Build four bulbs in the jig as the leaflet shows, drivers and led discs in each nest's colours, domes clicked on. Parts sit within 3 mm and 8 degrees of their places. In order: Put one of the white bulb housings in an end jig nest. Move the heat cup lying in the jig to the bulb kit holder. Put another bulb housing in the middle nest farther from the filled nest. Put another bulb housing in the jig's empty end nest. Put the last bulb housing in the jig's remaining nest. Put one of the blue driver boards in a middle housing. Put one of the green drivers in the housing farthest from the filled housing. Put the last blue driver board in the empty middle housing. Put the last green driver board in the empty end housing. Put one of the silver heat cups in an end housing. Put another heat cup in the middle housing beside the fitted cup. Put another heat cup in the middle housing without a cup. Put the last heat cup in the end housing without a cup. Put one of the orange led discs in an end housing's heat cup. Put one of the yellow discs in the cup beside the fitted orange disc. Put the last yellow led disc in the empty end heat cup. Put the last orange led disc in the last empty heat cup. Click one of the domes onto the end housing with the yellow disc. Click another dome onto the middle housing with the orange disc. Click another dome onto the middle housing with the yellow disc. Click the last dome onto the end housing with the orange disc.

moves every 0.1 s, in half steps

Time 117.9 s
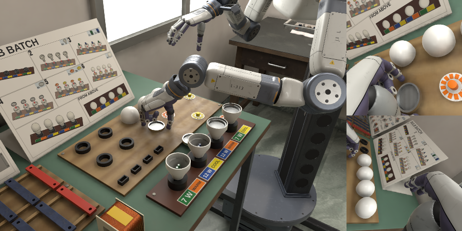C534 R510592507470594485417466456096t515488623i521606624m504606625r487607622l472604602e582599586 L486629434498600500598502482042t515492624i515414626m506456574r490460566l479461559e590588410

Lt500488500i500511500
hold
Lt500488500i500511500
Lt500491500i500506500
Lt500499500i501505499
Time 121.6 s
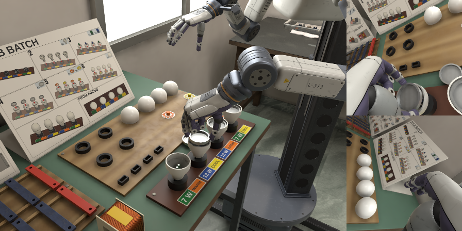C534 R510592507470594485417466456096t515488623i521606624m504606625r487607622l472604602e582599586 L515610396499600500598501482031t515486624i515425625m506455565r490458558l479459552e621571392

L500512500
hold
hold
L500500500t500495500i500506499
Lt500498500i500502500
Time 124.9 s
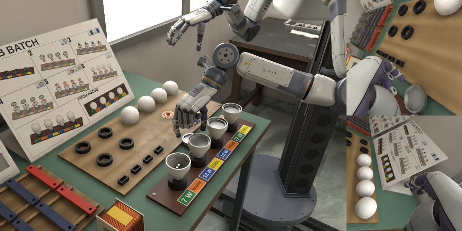C534 R510592507470594485417466456096t515488623i521606624m504606625r487607622l472604602e582599586 L512623419506598484591501542042t515492624i515414625m506457574r490460566l479461560e608586405

hold
hold
hold
L502510498
L502520498
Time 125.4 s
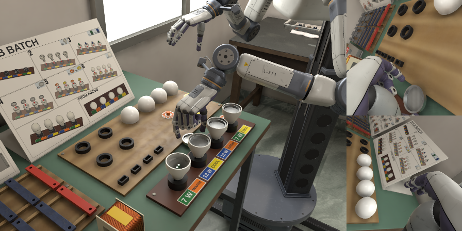C534 R510592507470594485417466456096t515488623i521606624m504606625r487607622l472604602e582599586 L512625419506598484591502542042t515492624i515414625m506457574r490460566l479461560e608586405

L502524498
L502520498
L502516498
L502510498
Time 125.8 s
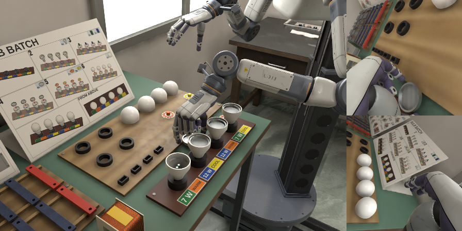C534 R510592507470594485417466456096t515488623i521606624m504606625r487607622l472604602e582599586 L512628418506598484591502542042t515492624i515414625m506457574r490460566l479461560e609587406

L500506500
hold
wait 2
Lt500488500i500512500
hold
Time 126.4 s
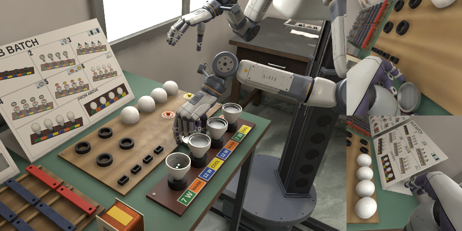C534 R510592507470594485417466456096t515488623i521606624m504606625r487607622l472604602e582599586 L512629418506598484591501542041t515492624i515415625m506457574r490460566l479461560e610587406

Lt500488500i500511500
Lt501500500i501501500
Lt500497499i501506499m500500498r500500498l500500498
Lt500496499i501507499m500500497r500500497
Lt500493499i501509499m500500497l501500497
L500502500m500500497r500500497
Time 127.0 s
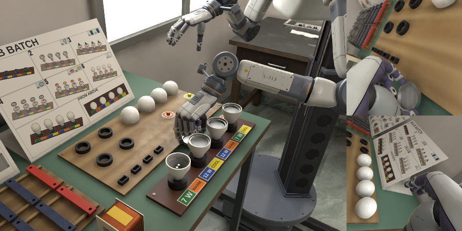C534 R510592507470594485417466456096t515488623i521606624m504606625r487607622l472604602e582599586 L512629418506598484591502542030t515484624i515423625m506456571r490460563l479461557e610587406

Lm500500497r500500497l501500497
Lm500500497
Lm500500497r500500497l500500498
L500498500
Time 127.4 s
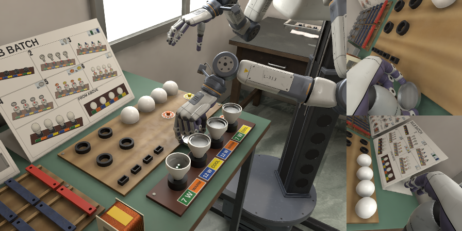C534 R510592507470594485417466456096t515488623i521606624m504606625r487607622l472604602e582599586 L512629418505598484591502542030t515484624i515423625m506456567r490460560l479461554e610587406

L498480502m500500497r500499498l500499498
L496456503
L494426501e478486482
L493408495t501492499m500499499r499499499l500499499e469480475
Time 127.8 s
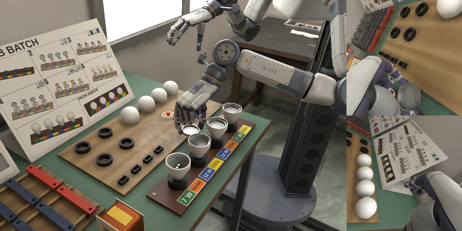C534 R510592507470594485417466456096t515488623i521606624m504606625r487607622l472604602e582599586 L511618419505599484591502542030t515484624i515423625m506456565r491459558l479460553e608585405

L488402476e468474469
L483410452e472468466
L480434424e485462462
L479458404
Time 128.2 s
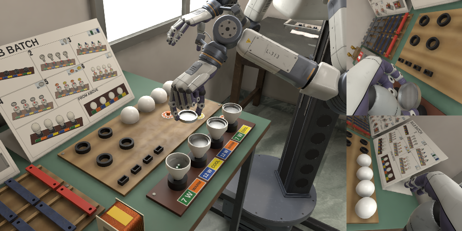C534 R510592507470594485417466456096t515488623i521606624m504606625r487607622l472604602e582599586 L508602407506598484591502542030t515484624i515423625m506455564r490459558l479459552e602579398

L479482394
L479496392
L479506394
L480508400
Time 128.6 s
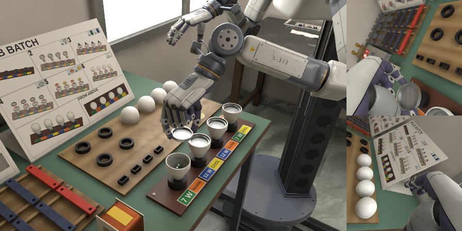C534 R510592507470594485417466456096t515488623i521606624m504606625r487607622l472604602e582599586 L504602386506599484591501542030t515484624i515423625m506455564r490459558l479459552e603573392

L484514422
L489518449
L495512474
hold
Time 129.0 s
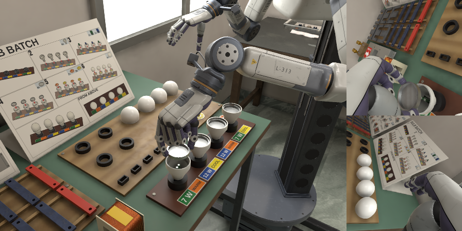C534 R510592507470594485417466456096t515488623i521606624m504606625r487607622l472604602e582599586 L502604376506599484591501542030t515484624i515423625m506455564r490459558l479459552e603571391

hold
hold
L500500502500500502500
L500504502
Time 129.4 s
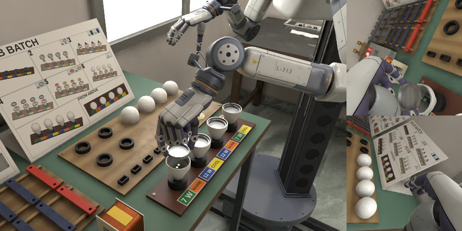C534 R510592507470594485417466456096t515488623i521606624m504606625r487607622l472604602e582599586 L502604376505599484591502542030t515484624i515423625m506455564r490459558l479459552e603571391

L500514502500500500500
L500526502
L500528502
L500524500
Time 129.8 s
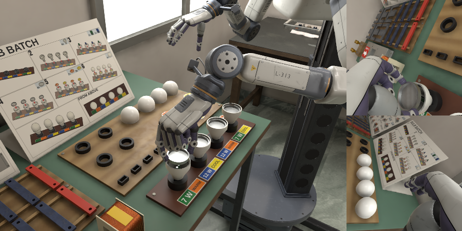C534 R510592507470594485417466456096t515488623i521606624m504606625r487607622l472604602e582599586 L502609377505599484591502542030t515484624i515423625m506455564r490459558l479459552e604573392

L500518500
L500512500
L500506500
hold
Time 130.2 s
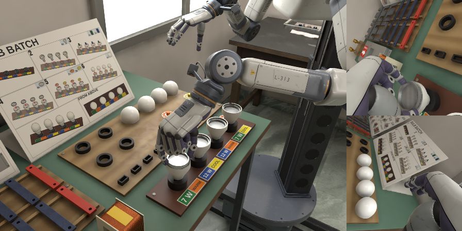C534 R510592507470594485417466456096t515488623i521606624m504606625r487607622l472604602e582599586 L502611377505599484591502542030t515484624i515423625m506455564r490459558l479459552e604574393

hold
Lt500495500i500505500r500499500
L500500500t500498500i500502500
Lt500501500i500499500r500501500
Lt500503500i500497500r500501500
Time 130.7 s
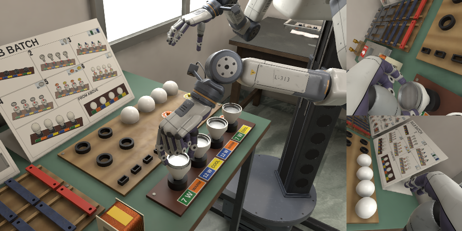C534 R510592507470594485417466456096t515488623i521606624m504606625r487607622l472604602e582599586 L502611377505599484591502542032t515485624i515422626m506455564r490459558l479459552e604574393

Lt500505500i500495500
Lt500506500i500495500m500501504r500500503l500501503
Lt500504500m500500506r500501504l500501504
Lm500500506l500501503
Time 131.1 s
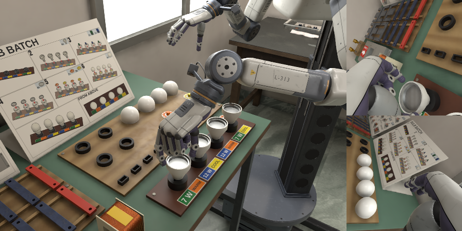C534 R510592507470594485417466456096t515488623i521606624m504606625r487607622l472604602e582599586 L502611377505599484591502542039t515490624i515417626m506456567r490459560l478460555e604574393

Lm500500506r500502503l500500502
L500490502r500500502l500500502
L499472504t500499500r500500502
L497458519500502500500t500490500i500509500m500500502r500499503l501501503
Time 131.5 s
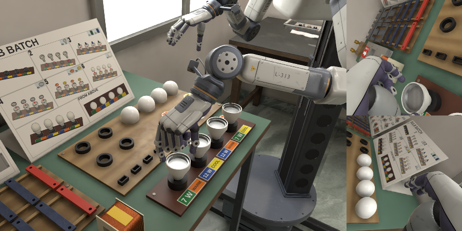C534 R510592507470594485417466456096t515488623i521606624m504606625r487607622l472604602e582599586 L502607377505599484591502542039t515490624i515416626m506456573r490460564l478460557e604573392

L497460549504506499500t500488500i500511500m500500501
L494474580506510499500t500488500i500511500
L491496599506514501500t500490500i500512500
L490514603506514501500t500491500i500506500
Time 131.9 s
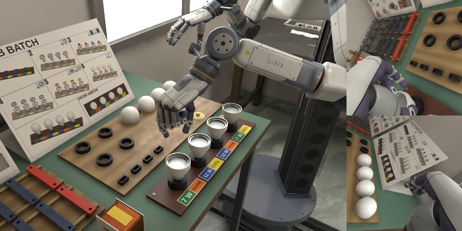C534 R510592507470594485417466456096t515488623i521606624m504606625r487607622l472604602e582599586 L501604394504599487594501534018t515476624i515431626m506456574r490460566l479461559e601574393

L492524601508514501500t500496500i500507500
L492526601508514501500t500497500
L492528603508514501500t500500499i500504499e485528527
L492528603507514503500t500494499i501508498m500500498r500500498l500500499
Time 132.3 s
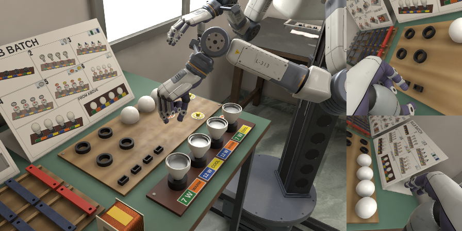C534 R510592507470594485417466456096t515488623i521606624m504606625r487607622l472604602e582599586 L499609415502600492597500525012t515473624i515436625m506456574r490460566l479461559e598580399

L492530601506514501500t500498500i500500499m500500501r500500501l500500501
L492528601508514501500t500499501i500498501m500500501r500500501
L492528601508514501500m500500501l500500501
L492530601509514503500
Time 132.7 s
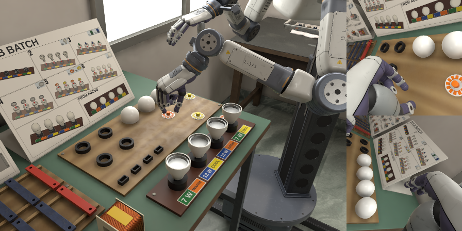C534 R510592507470594485417466456096t515488623i521606624m504606625r487607622l472604602e582599586 L497615435501600496599500516011t515471625i515435626m506456575r490460566l479461560e594586407

L491532597507512503500
L492532583506510501500
L495532562504508501500
L498526535502506500500
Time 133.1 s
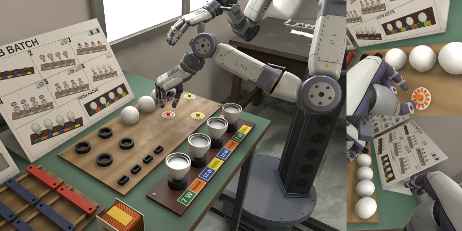C534 R510592507470594485417466456096t515488623i521606624m504606625r487607622l472604602e582599585 L495621451500600499600500509011t515471625i515435626m506456574r490460566l479461560e592592415

L501514516
hold
L500500500
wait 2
L500510500
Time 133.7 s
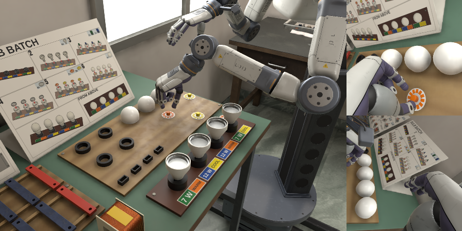C534 R510592507470594485417466456096t515488623i521606624m504606625r487607622l472604602e582599586 L495622452500600500600500508011t515471625i515435626m506456574r490460566l479461560e592592416

L500520500
L500524500
L498520500
L500516500
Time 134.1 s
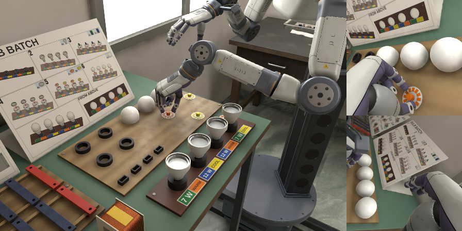C534 R510592507470594485417466456096t515488623i521606624m504606625r487607622l472604602e582599586 L495627452500600500600500508011t515471625i515435626m506456574r490460566l479461560e593593417

L500512500
L500506500
L500504500
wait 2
Lt500494500i500507500
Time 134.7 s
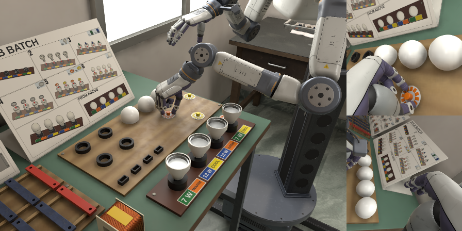C534 R510592507470594485417466456096t515488623i521606624m504606625r487607622l472604602e582599586 L495628452500600500600500508011t515471625i515435626m506456574r490460566l479461560e593593417

hold
Lt500494500i501508500
Lt500499499i501508499
Li501508499
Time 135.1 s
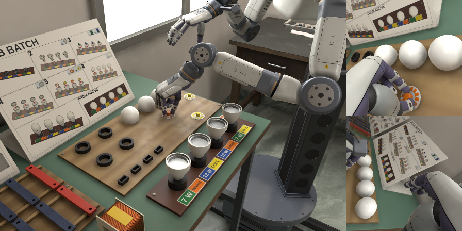C534 R510592507470594485417466456096t515488623i521606624m504606625r487607622l472604602e582599586 L495628452500600500600500508003t515467625i516442626m506456574r490460566l479461560e593593417

Lt500496499i501504499
Lt501490498i501506498m500500498r500500498l500500498
Lm500500497r500500497l501500497
Lm500500497
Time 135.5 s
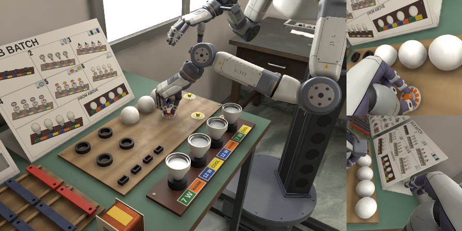C534 R510592507470594485417466456096t515488623i521606624m504606625r487607622l472604602e582599586 L495628452500600500600500508002t515467625i516444626m506456573r490460565l479461558e593593417

Lt501493498m500500497r500500497l501499497
L498502498i501507498m500500497r500500497
hold
Lm500500497r500499498l500499498
hold
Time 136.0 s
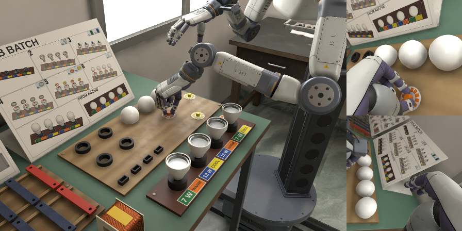C534 R510592507470594485417466456096t515488623i521606624m504606625r487607622l472604602e582599586 L495628452500600500600500508002t515467625i516444626m506456569r490460561l479460555e593593417

L501486496
L502468487t501492498i501506498m500500499r500499498l500500499
L502452463
L504450434
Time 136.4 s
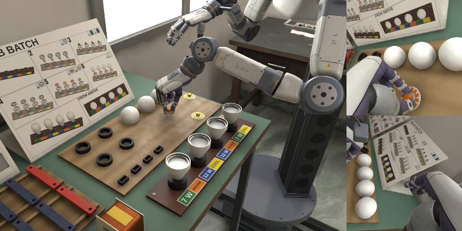C534 R510592507470594485417466456096t515488623i521606624m504606625r487607622l472604602e582599586 L495621447500600500600500508002t515466625i516444626m506456567r490459559l479459554e593591414

L507454411502502500500
L509460401
L508466399
L510468397
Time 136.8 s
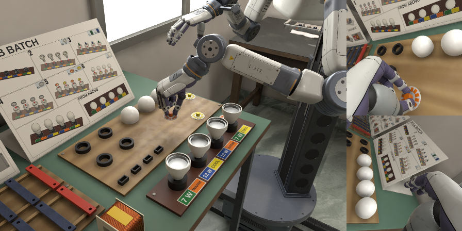C534 R510592507470594485417466456096t515488623i521606624m504606625r487607622l472604602e582599586 L497613427500600501600500507002t515466625i516443626m506456567r490459559l479460553e597583402

L510472399500502500500
L508470397
L508472397
L508470395
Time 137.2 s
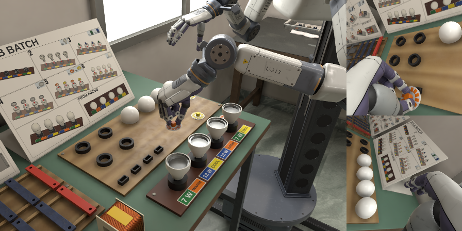C534 R510592507470594484417466456096t515488623i521606624m504606625r487607622l472604602e582599586 L499608406500600501600500506002t515466625i516443626m506456567r490459559l479460553e603573392

L510472397498502500500
L510472395
L508480397
L507488403
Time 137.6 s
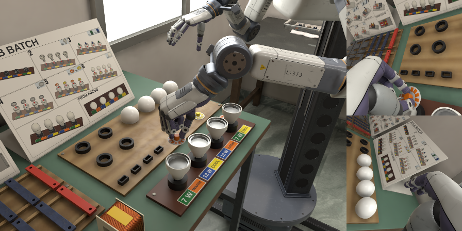C534 R510592507470594484417466456096t515488623i521606624m504606625r487607622l472604602e582599586 L501603385500600500600500505002t515466625i516443626m506456567r490459559l479460553e607565386

L507504426
L506518452
L502520477
hold
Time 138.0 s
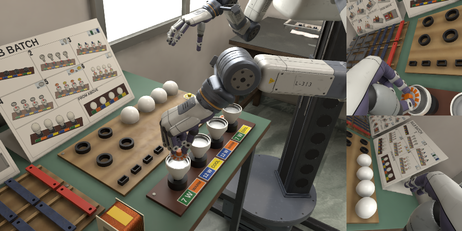C534 R510592507470594485417466456096t515488623i521606624m504606625r487607622l472604602e582599586 L502605376500600500600500505002t515466625i516443626m506456567r490459559l479460553e607563385

hold
hold
L500500500500502500500
hold
L500510500502496502500
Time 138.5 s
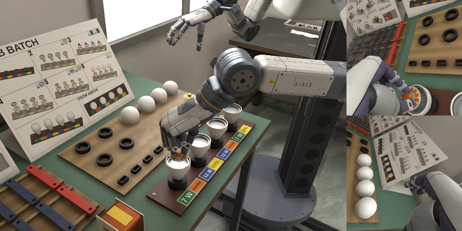C534 R510592507470594485417466456096t515488623i521606624m504606625r487607622l472604602e582599586 L502605376500600500600500505002t515466625i516443626m506456567r490459559l479460553e607563385

L500520502503490506500
L502526502503490506500
L500522500500494502500
L500520500
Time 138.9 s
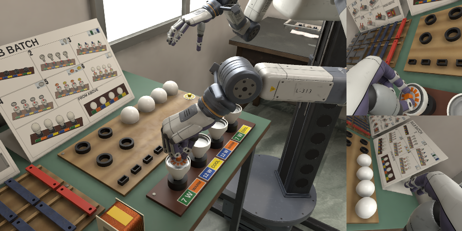C534 R510592507470594485417466456096t515488623i521606624m504606625r487607622l472604602e582599586 L502609376497600502599503510002t515466625i516443626m506456567r490459559l479460553e609566387

L498516500
L500512500
hold
hold
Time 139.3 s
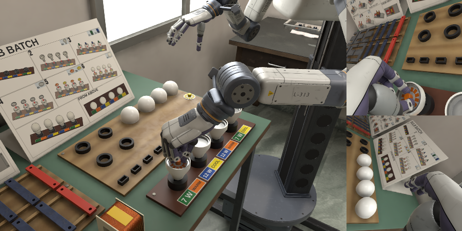C534 R510592507470594485417466456096t515488623i521606624m504606625r487607622l472604602e582599586 L502612376498600501599502511002t515466625i516443626m506456567r490459559l479460553e609567388

hold
L500498500t501496499i500504499
Lt500499500i500501500
Lt500502500i500498500
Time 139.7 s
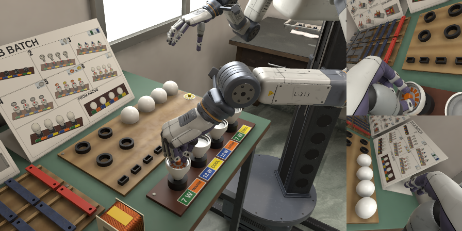C534 R510592507470594485417466456096t515488623i521606624m504606625r487607622l472604602e582599586 L502612377498600501599502511003t515467625i516442627m506456567r490459559l479460553e609567388

Lt500504500i500497500
Lt500506500i499492499m500500501r500500501l500500501
Lm500501503r500501504l500500502
Lt500501499i499495499m500502504
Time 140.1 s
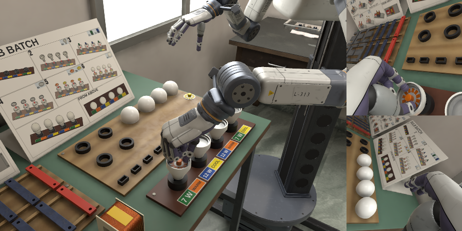C534 R510592507470594485417466456096t515488623i521606624m504606625r487607622l472604602e582599586 L502612376498600501599502511010t515472625i515437625m507457569r490459561l478460555e609567388

Lt500499500i500499500m500501504r500501504
L500492500r500501503l500500502
L500470502t500499500m500500502r500500502
L503454516500502500500m500500502r500500502
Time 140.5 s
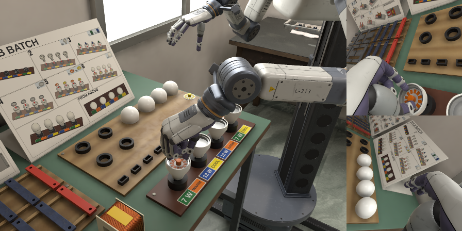C534 R510592507470594485417466456096t515488623i521606624m504606625r487607622l472604602e582599586 L502608377498600501599502511009t515471624i515436626m507458572r490460565l478460557e609566387

L511452549500506500500l500500502
L520466580500510500500t500501500i500499500m500499502l501501503
L523488597500514500500
L525508605500516498500l500501501
